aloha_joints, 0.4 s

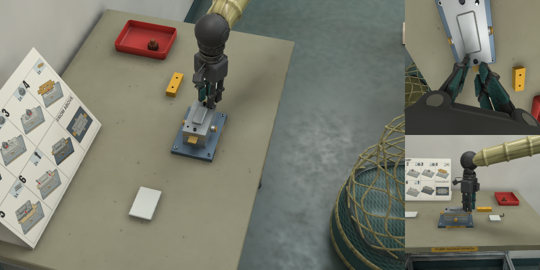R joints 121 16 57 83 124 73 13, 822 17 98, 1 -1 -100, 64 -77 1, 22. Torso joints 504. Camera 931 1039 1132, -6 -65 -76, -100 8 0
[2.116, 0.277, 0.988, 1.446, 2.159, 1.281, 0.232, 0.20, 0.504]

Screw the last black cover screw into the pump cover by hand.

[2.026, 0.314, 1.114, 1.400, 2.054, 1.374, -0.592, 0.12, 0.504]
